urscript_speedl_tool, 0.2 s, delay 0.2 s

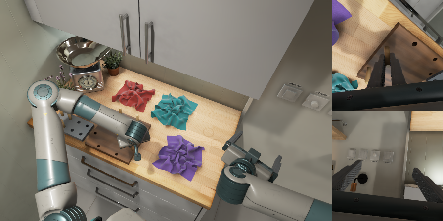R 342 691 393, 56 47 68, -77 0 64, 128. L -96 1022 572, -12 94 32, -93 0 -36, 13. Base. Camera 1092, 5 79 61, 100 -6 0

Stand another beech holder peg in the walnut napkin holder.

speedl(in_tool([0.000, 0.000, 0.000, 0.00, 0.00, 0.00]), a=5) # right
rq_move(0) # right
speedl(in_tool([0.005, -0.001, 0.015, 0.00, 0.00, 0.00]), a=5) # left
rq_move(255) # left
set_base([0.000, 0.000, 0.00])
